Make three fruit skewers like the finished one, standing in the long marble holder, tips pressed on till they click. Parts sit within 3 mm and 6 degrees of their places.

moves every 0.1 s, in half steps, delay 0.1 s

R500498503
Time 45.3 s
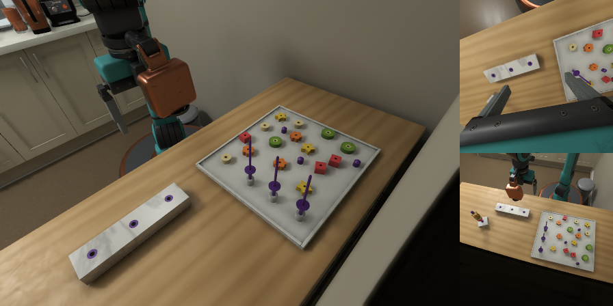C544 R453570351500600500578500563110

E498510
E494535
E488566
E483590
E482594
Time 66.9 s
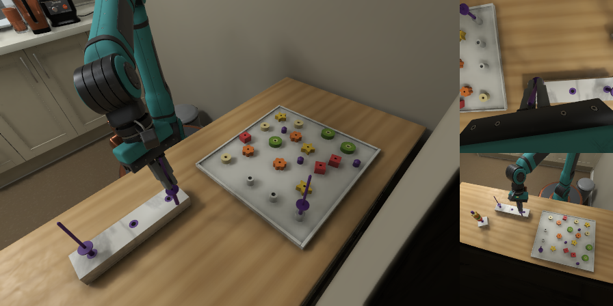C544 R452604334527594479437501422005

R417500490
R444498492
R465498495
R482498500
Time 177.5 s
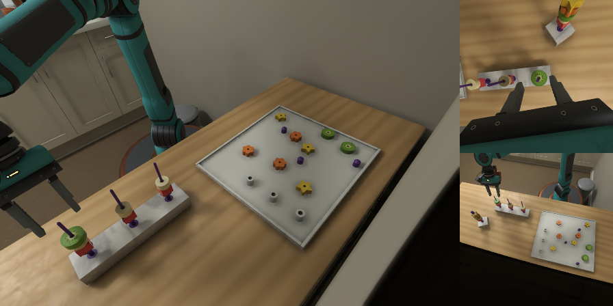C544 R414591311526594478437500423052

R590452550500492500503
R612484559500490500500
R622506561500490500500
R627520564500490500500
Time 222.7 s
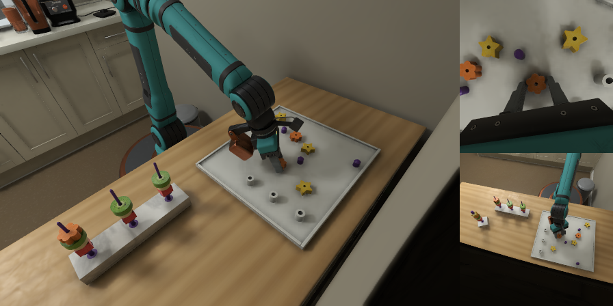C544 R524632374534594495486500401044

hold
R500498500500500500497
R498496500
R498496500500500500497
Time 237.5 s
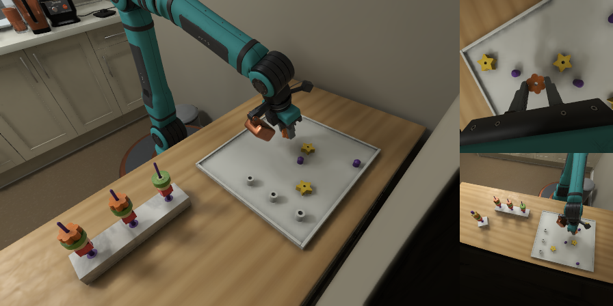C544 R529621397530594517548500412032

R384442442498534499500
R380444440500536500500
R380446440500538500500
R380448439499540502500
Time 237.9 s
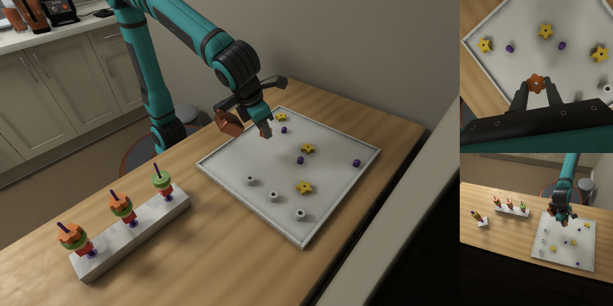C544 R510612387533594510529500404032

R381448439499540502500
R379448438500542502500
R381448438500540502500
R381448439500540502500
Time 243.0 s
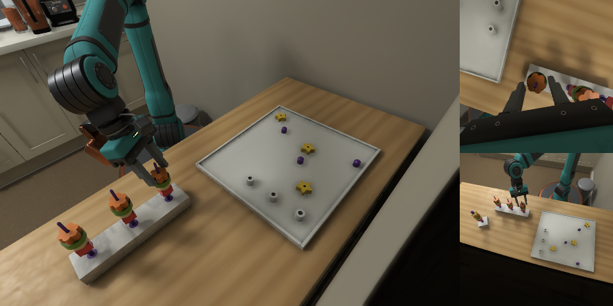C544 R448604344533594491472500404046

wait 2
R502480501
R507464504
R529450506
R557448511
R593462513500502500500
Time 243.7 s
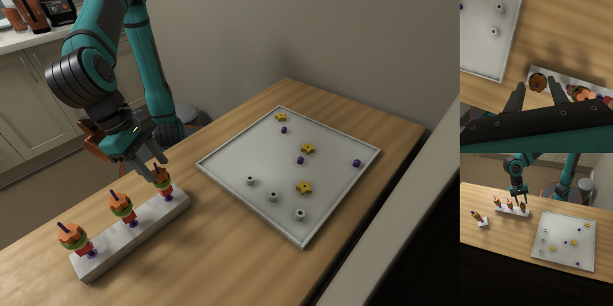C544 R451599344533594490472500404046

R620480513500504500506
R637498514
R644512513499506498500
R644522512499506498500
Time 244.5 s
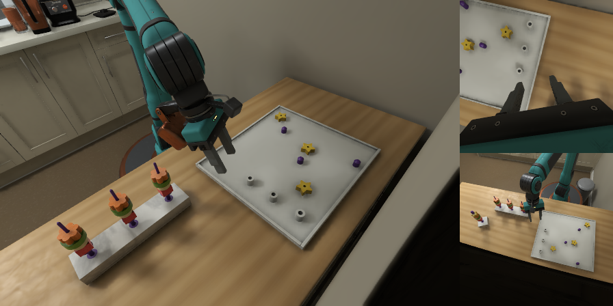C544 R494601347531594488467499406052

R643536513499506498500
R641542512499506498500
R636548511499506498500
R626558509
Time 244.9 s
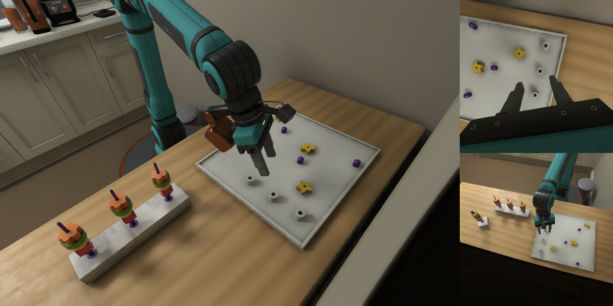C544 R518607349531594487463500407052

R607566509499504498500
R579564509
R552558505
R528544504
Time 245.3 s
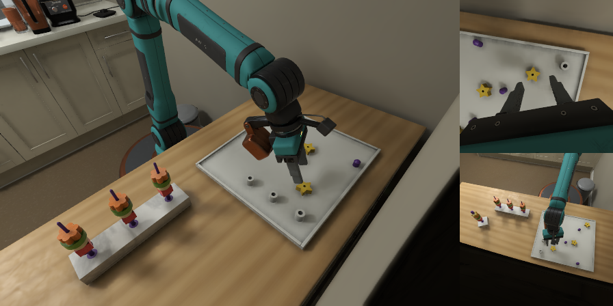C544 R535617351531594486461500408052

R512530502
R503514501
hold
hold
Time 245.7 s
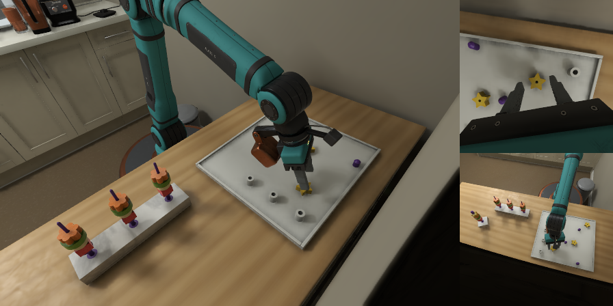C544 R538623351532594486461500408052

hold
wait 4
R498512501
R499528503500502500500
R501542502
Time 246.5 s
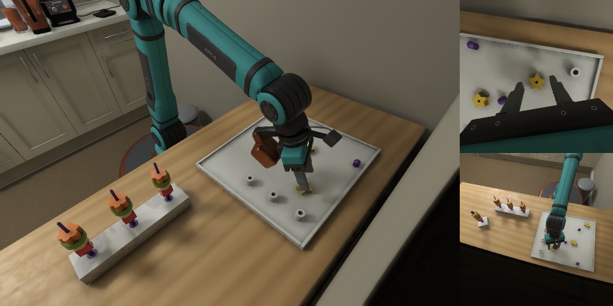C544 R538624351532594486461500408052

R501546502
R498538501
R498526501
hold
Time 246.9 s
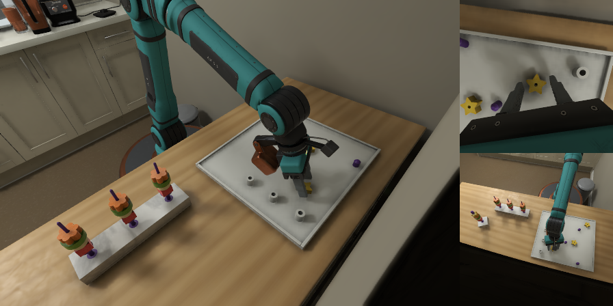C544 R538631351532594486461500408052

hold
hold
R498498501500500500497
hold
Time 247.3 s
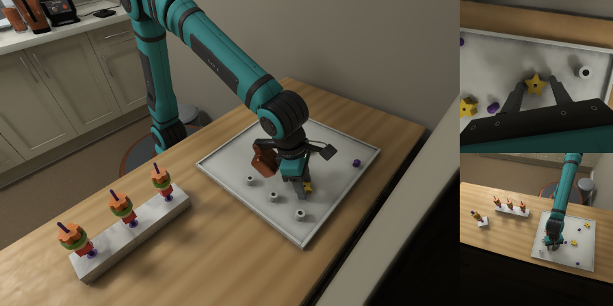C544 R538632351531594486461500408051

hold
R498496501500500500497
hold
R499496503500500500497
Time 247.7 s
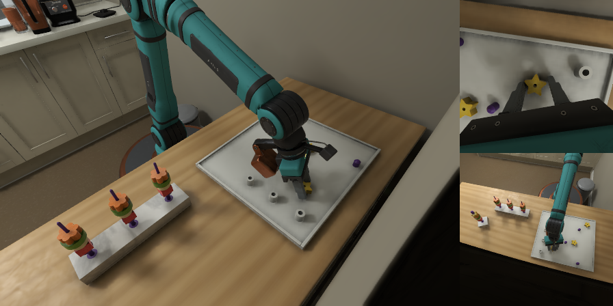C544 R538632351531594486461500408046

hold
R499498503500500500497
hold
R500498500500500500497
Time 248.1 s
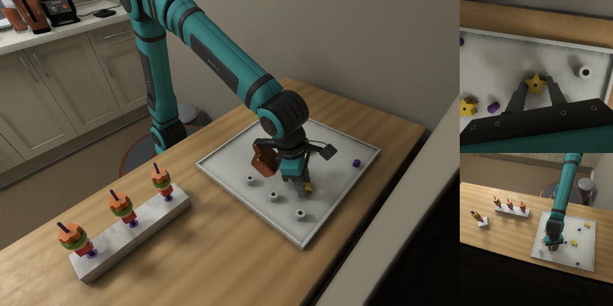C544 R538632351531594486461500408040

hold
R500498500500500500497
hold
hold
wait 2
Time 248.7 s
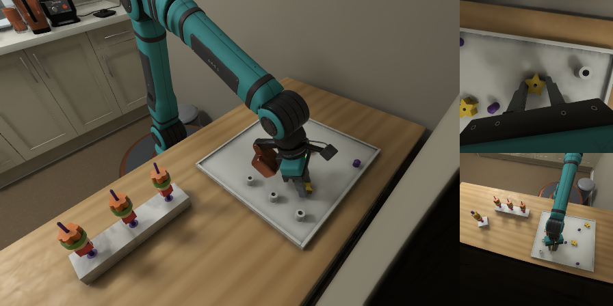C544 R538632351531594486461500408037

R496482502
R496462500
R488432498500502500500
R479412496500504500500
R458394490500508500500
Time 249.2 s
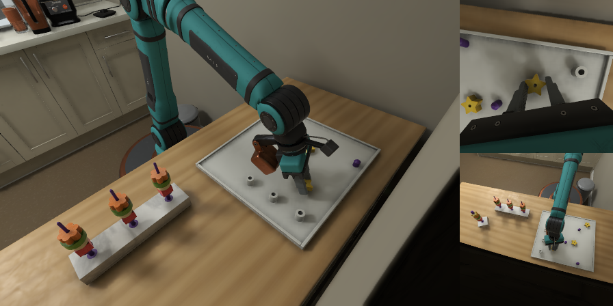C544 R537626350531594486460500408037

R436390482500510500500
R411394474500512500500
R393408471500512500500
R379426466500512500500
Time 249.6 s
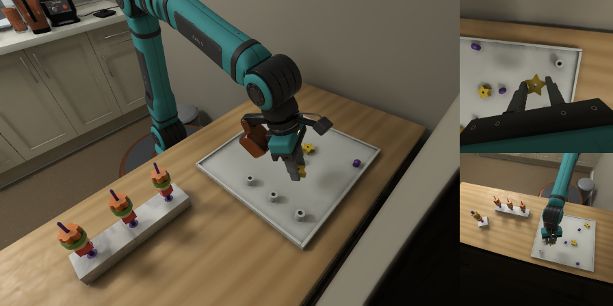C544 R526609347530594485455500411037

R369444464500514500500
R364458462500514500500
R361468461500514500500
R361474461500516500500
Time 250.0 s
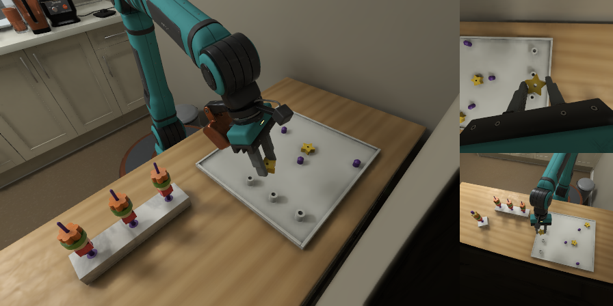C544 R505599341530594483449501414037

R361476461498516501500
R361476461498516501500
R360476462499516503500
R359476463501516502500
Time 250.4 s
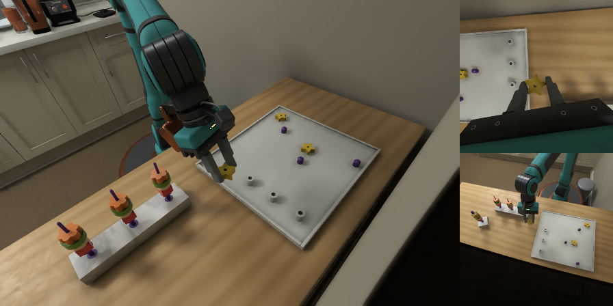C544 R482595334529594480441501419037

R359476460500514503500
R360478460498514501500
R360478461498514501500
R360478461500514500500
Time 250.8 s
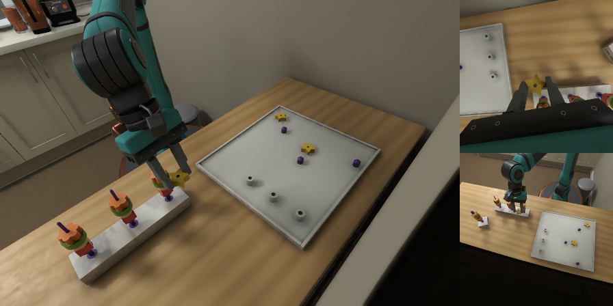C544 R459592328527594478435501424037

R361478462501512502500
R366482463500510503500
R378484466499510501500
R399490473499508501500
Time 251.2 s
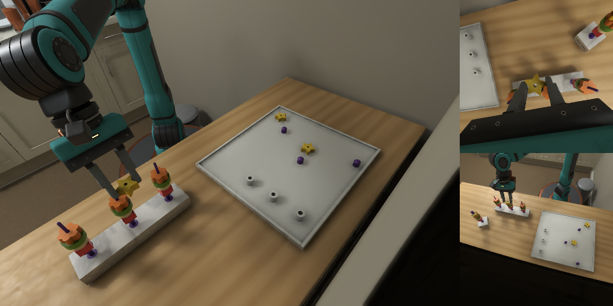C544 R436588321525594477430501428037

R422492478
R448498485
R469502492
R483502497
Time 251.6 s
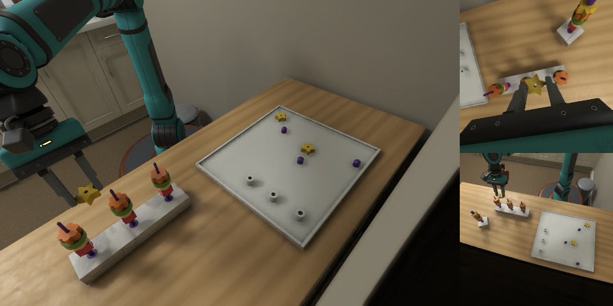C544 R424588317524594476428500430037

hold
hold
hold
hold
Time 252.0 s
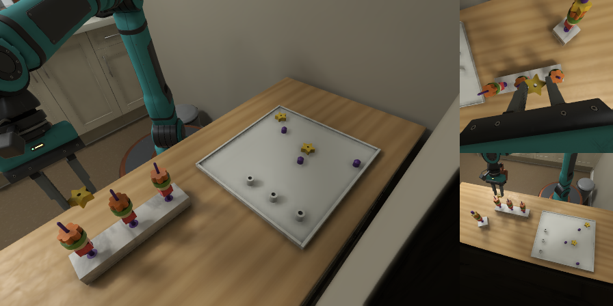C544 R422588317524594475428500430037

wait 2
R487498490
R473498476
R456500460
R448500453
R457506461
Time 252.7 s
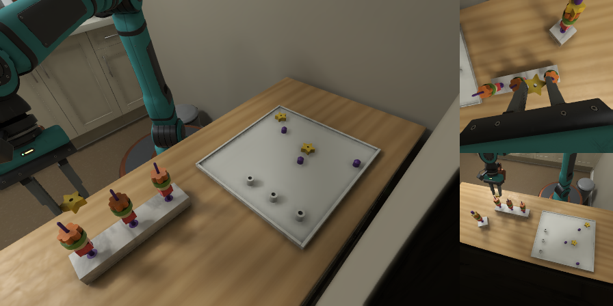C544 R417588312524594476428500430037

R471514475
R486518492
R496520499
R499524501
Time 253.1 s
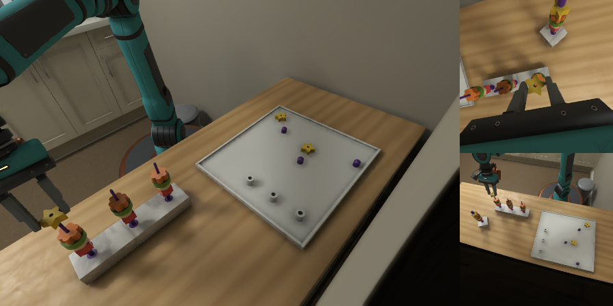C544 R413591308524594476428500430037

R500528503
R500534503
R500538503
R500532503
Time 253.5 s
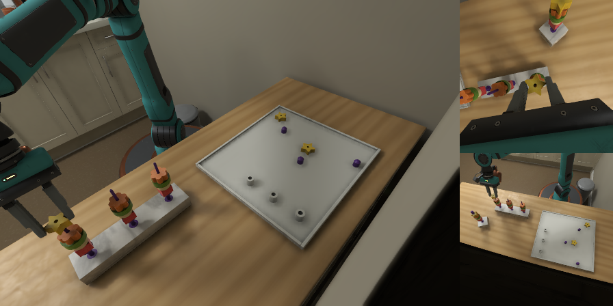C544 R412596308524594476428500430037

R500522503
hold
hold
hold
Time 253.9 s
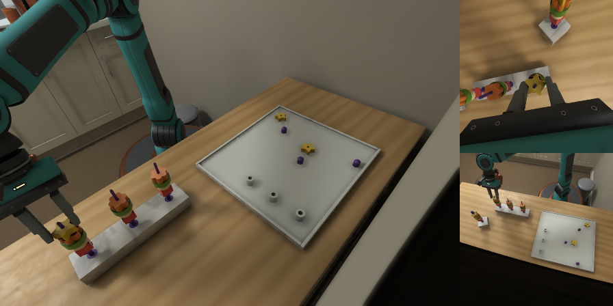C544 R412600308524594475428500430037

hold
hold
R501498501500500500513
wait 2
R500496503
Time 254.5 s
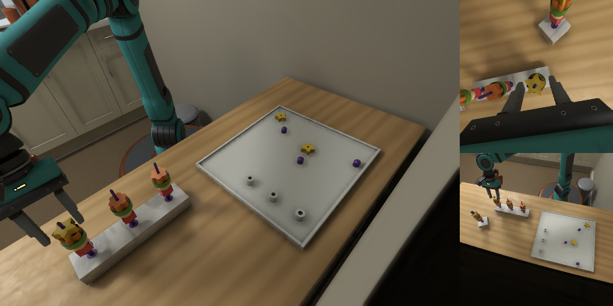C544 R413601308524594476428500430050

hold
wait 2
R501482504
R504464507
R517442520500498500500
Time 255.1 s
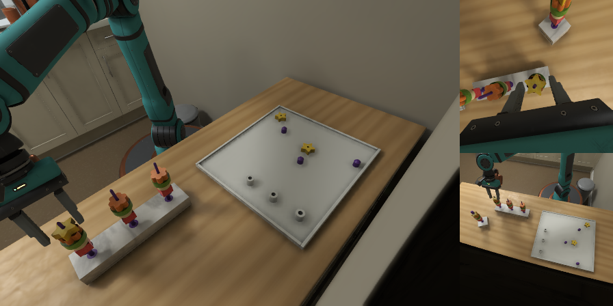C544 R413599308524594476428500430050

R534434531500496500500
R566438547500494500500
R591454561500490500503
R610476571500488500500
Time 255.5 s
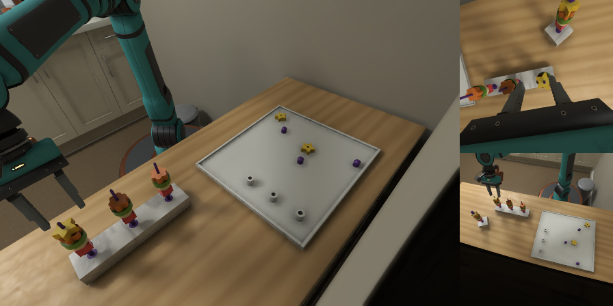C544 R419590313524594476430500429050

R618496575500486500500
R619510575500484500500
R621520574500484500500
R621526573499482498500
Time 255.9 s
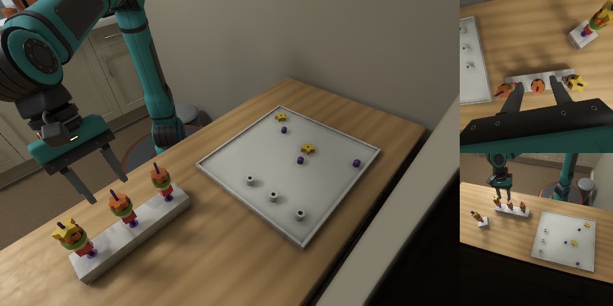C544 R439589325526594478436500424053

R622528573500482497500
R621530573500480497500
R621530572502480499500
R622530573500480500500
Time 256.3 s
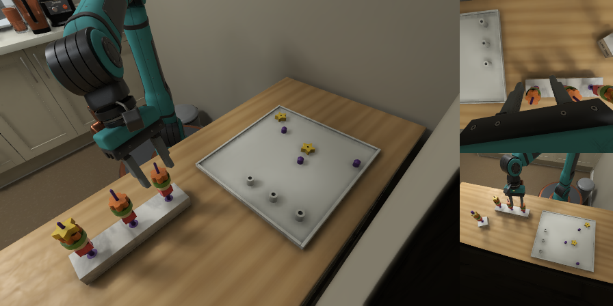C544 R459594336528594481444500417053

R621530574500480500500
R621530573499480498500
R621532573501480497500
R621532571501480497500
